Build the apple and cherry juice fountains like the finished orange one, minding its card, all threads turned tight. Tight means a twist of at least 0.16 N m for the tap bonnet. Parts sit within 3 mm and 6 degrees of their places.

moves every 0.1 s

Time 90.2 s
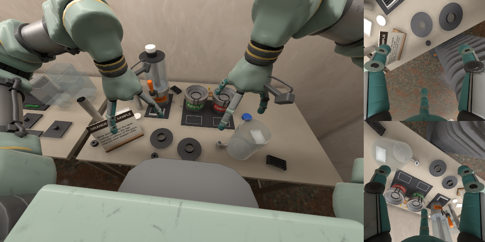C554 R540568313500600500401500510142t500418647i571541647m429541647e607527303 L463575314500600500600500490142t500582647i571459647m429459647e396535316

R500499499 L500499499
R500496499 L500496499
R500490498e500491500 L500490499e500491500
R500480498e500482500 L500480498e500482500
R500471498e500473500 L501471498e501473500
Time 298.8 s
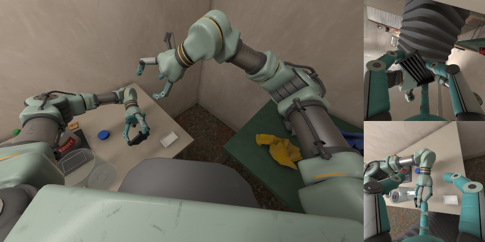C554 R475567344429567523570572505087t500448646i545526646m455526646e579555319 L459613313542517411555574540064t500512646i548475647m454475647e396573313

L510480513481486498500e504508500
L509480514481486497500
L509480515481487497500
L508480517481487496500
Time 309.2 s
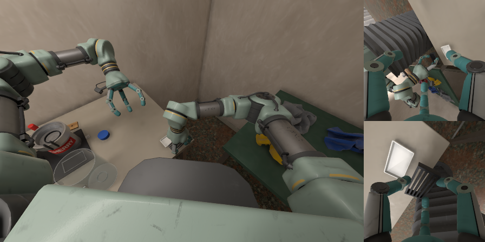C554 R497636315500600500567500425056t500460647i529520646m472520646e567574318 L446594337537571440456570556100t500558647i550471647m450471647e390542311

Rt500505499i500497500m499499500 L489499505518499516500
Rt500504499i501497500m497499500 L489498506519499516500
L489497507519498515500
Rt500503500i502498500 L488497507519498514500
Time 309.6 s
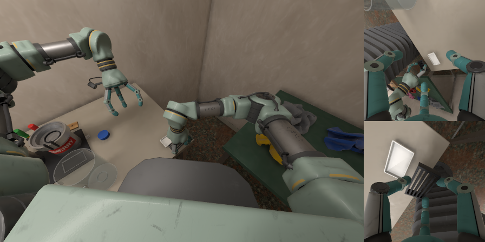C554 R497636315500600500567500426058t500461647i530520646m471520646e567574318 L441595340522588458443547568100t500558647i550471647m450471647e386537308

L489496508520498513500
Rt500502500m498499501 L488495508520498513500
L489494509521497512500
L489493509521497511500
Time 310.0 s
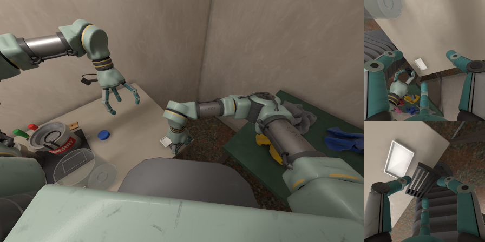C554 R497636315500600500567500425060t500460647i531520646m469521647e567574318 L437594344509598480436521574100t500558647i550471647m450471647e383534304

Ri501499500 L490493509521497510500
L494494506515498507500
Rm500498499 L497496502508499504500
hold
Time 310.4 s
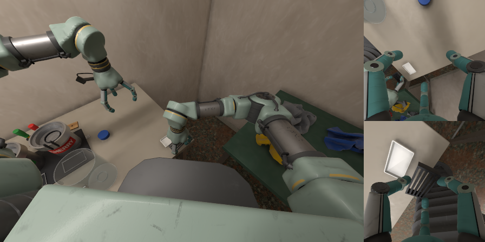C554 R497636315500600500567500426061t500460647i531520646m468521647e567574318 L433593347500600500433500574100t500558647i550471647m450471647e381532301

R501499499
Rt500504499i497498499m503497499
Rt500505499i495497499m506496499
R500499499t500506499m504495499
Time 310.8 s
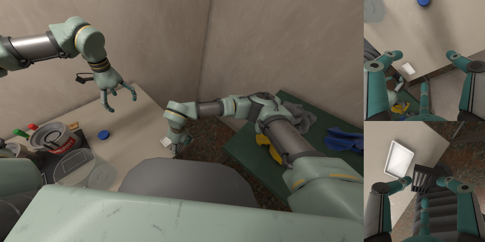C554 R497636315500600500567500425055t500463647i529519646m470519646e567574318 L433593347500600500433500574100t500558647i550471647m450471647e380532301

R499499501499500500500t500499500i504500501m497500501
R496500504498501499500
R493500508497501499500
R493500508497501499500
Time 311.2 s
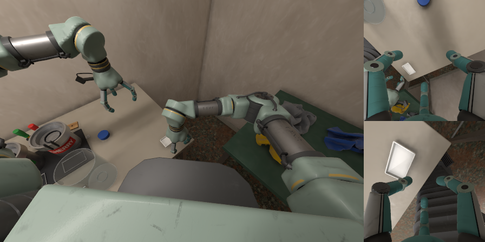C554 R496636316500600498566499425057t500463646i532519646m468518647e565574318 L433593347500600500433500574100t500558647i550471647m450471647e380532301

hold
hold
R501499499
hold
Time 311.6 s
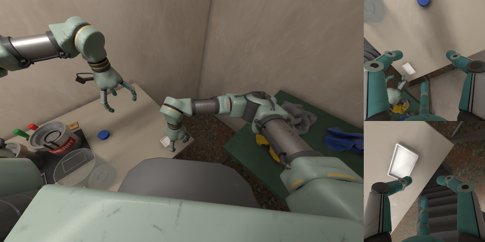C554 R495636318501600496566496425059t500462646i533519647m468519647e564574318 L433593347500600500433500574100t500558647i550471647m450471647e381532301

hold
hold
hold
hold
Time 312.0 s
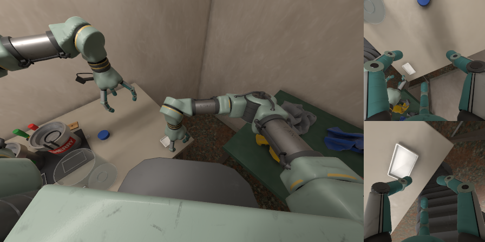C554 R495637318501600496566497425059t500462646i533519647m468519647e564574318 L433593347500600500433500574100t500558647i550471647m450471647e380532301

hold
R512494498503500499500t500495500i504502500m495503500
R524490497507500498500t500486500i511507500m488507500
R539484496511500497500t500481500i517510500m483510500
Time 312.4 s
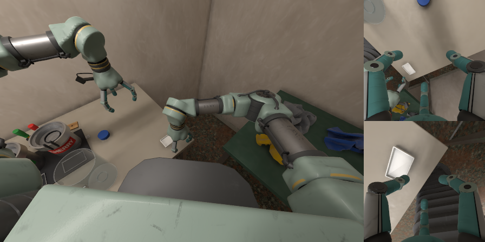C554 R499635318502600501566499425076t500453647i539523647m460523647e567573318 L433593347500600500433500574100t500558647i550471647m450471647e381532301

R547481494513500496500
R553479494515500495500
R553479494515500495500
R547481495514500496500t500499500
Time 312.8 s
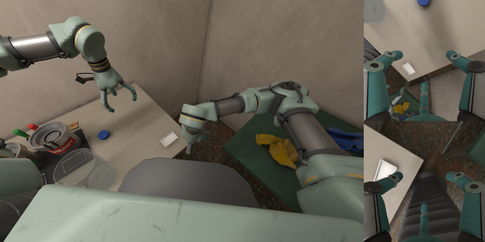C554 R516628317507598518566509425099t500443647i550529647m450529647e579564318 L433593347500600500433500574100t500558647i550471647m450471647e380532301

R538485496511500496500
R525490497e515483497
R513495498503500498500e505487499
Re501492500
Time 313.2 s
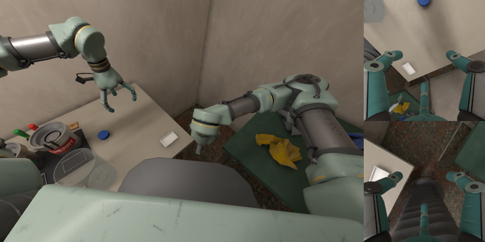C554 R524625316510596526566513426099t500442647i550529647m450529647e585558317 L433593347500600500433500574100t500558647i550471647m450471647e380532301

hold
hold
hold
hold
B499501503
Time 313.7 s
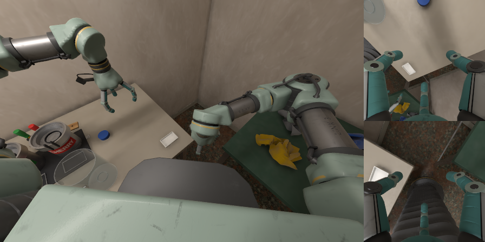C554 R524626316510596526566513426099t500442647i550529647m450529647e585557317 L433593347500600500433500574100t500558647i550471647m450471647e380532301

B497504513
B495509527
B492514542
B489518554
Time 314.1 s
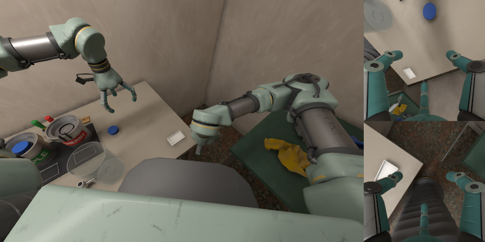C554 R524626316510596526566513426099t500442647i550529647m450529647e586557315 L433593347499600500433500574100t500558647i550471647m450471647e381532303

B486521565
B485523572
B484524576
B483524577
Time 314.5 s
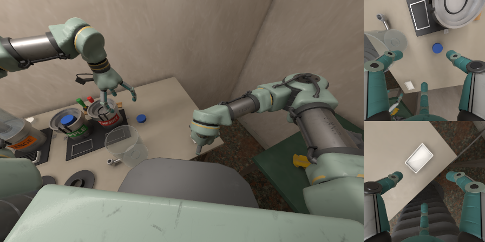C554 R524626316510596526566512426099t500442647i550529647m450529647e589557315 L433593347500600500433500574100t500558647i550471647m450471647e384532304

B483523575
B485522570
B487520562
B489517552
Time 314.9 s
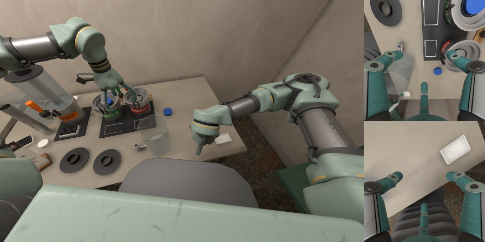C554 R525626317511596526566512426099t500442647i550529647m450529647e589557316 L434593347500600500433500574100t500558647i550471647m450471647e384532304

B492513540
B495508526
hold
hold
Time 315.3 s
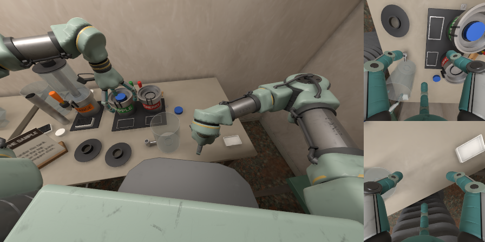C554 R525626317511596526566512426099t500442647i550529647m450529647e587557317 L434593348500600500433500574100t500558647i550471647m450471647e382532302

hold
hold
hold
hold
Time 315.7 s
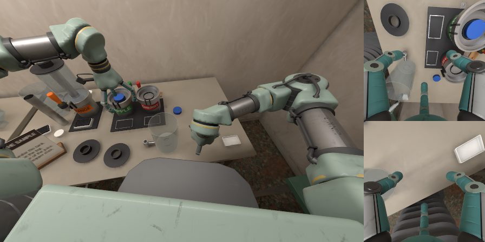C554 R524626316510596526566513426099t500442647i550529647m450529647e585557317 L433593347500600500433500574100t500558647i550471647m450471647e380532301

R514500497498508499500t500509500i493496500m507496500 L500498498501500500500
R531502496495515499500t500513500i490494500m510494500
R544504494493521498500i490494500m510494500 L503498499503500500500
R546504493493523498500t500506500i490494500m510494500 L503497499504500500500
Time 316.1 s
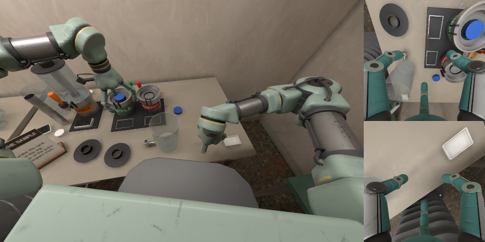C554 R534627315516597518553507416077t500454647i541524647m460523647e592558314 L433593348500600502433499574100t500558647i550471647m450471647e380532301

R544504491493523498500t500510500i490494500m510494500 L502497498506500500500
R541504488493523498500t500503499i497498499m504498499 L500497497506500499500
R539504486493523498500t500510498i490494497m510494497 L500497497508500499500
R539504485493523498500t500501500i499500500m501499500 L500497498508500499500
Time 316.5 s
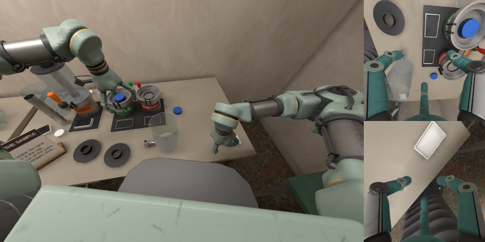C554 R548629311521598505528499404056t500463645i531518645m469518645e603560308 L433593347501600510433493574100t500558647i550471647m450471647e378533298

R538505484493523498500t500506500i493496499m507496499 L501497498509500499500
R537506483493522498500t500500501i501500501m499501501 L501497498509500499500
R535506481493522498500t500505499i494496499m506497499 L501497498509500499500
R533506479492523498500t500499500i502501501m498501501 L501496498510500499500
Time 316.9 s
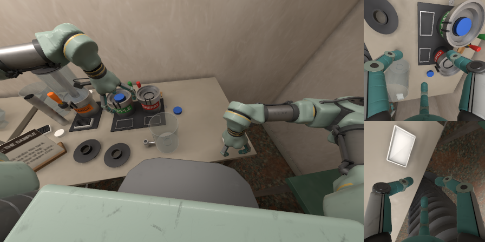C554 R560631305522597491502490401049t500466646i528516645m472516645e614562300 L433592348502598520433486573100t500558647i550471647m450471647e375535295

R531507478492523498500t500499501 L500496498509500499500
R530507478493523498500t500498501 L500497498509500499500
R529508477493523498500 L500497498508500500500
R528508477493523497500 L501497498508500500500
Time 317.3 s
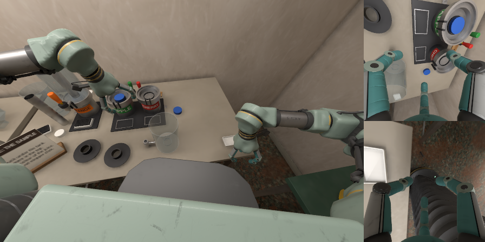C554 R570634298520595476475482405055t500464647i531518646m470518646e623565291 L433591348503595530433479571100t500558647i550471647m450471647e372536292

R526509476493523497500 L501497498507500500500
R524510476494523497500 L500498498506500499500
R523512476494523497500 L500498498504500499500
R521513476494523497500 L500498498503500500500
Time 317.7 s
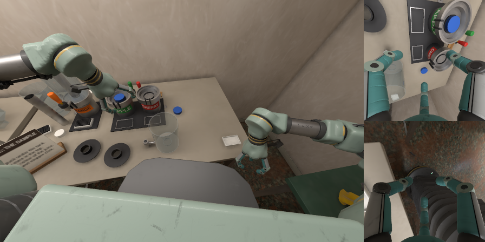C554 R578637289515592464449476417055t500464647i531518646m470518646e630568281 L433591348503593536433475570100t500558647i550471647m450471647e371537290

R520515476495523497500
R519516477495523497500
R518519477496523496500
R516521478496523496500 L500499499
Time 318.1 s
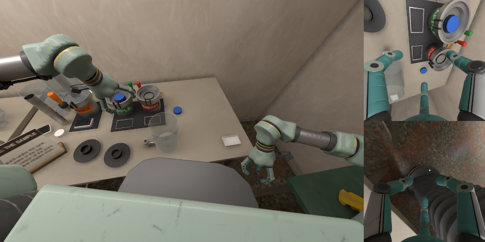C554 R585643282508589456428474436055t500464647i531518646m470518646e635571270 L433591348503593537433474569100t500558647i550471647m450471647e371537290

R514525479497523495500
R513527480497523495500
R512532482499523494500
R511535482500523494500
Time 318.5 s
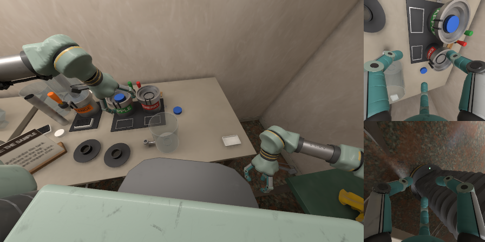C554 R588652276501588452413477456055t500464647i531518646m470518646e638575262 L433591348503593537433474569100t500558647i550471647m450471647e371537290

R509540484501523494500
R508544485502523494500
R506549487503523494500
R505553488504523494500
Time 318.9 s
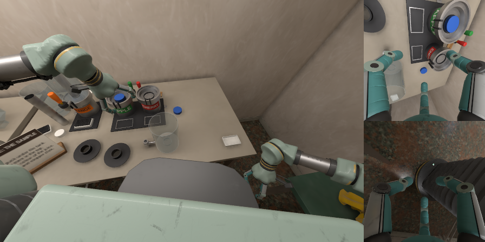C554 R591669271494589454402485484055t500464647i531518646m469518646e638581255 L433591348503593537433474569100t500558647i550471647m450471647e371537290

R503557489506522494500
R501561490507522494500
R500563491509522494500
R500564491510522495500
